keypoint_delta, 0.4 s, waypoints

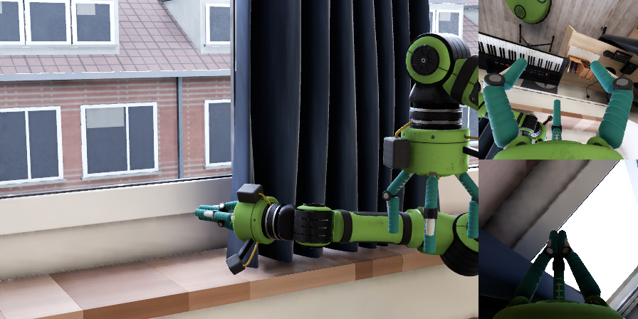R -68 298 1352, -83 2 55, -55 -17 -82, 2. L 243 242 925, 0 100 0, -29 0 -96, 102. Camera 1689, 0 15 99, 100 1 0

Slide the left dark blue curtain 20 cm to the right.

R545500523498498496503500504 L500500500
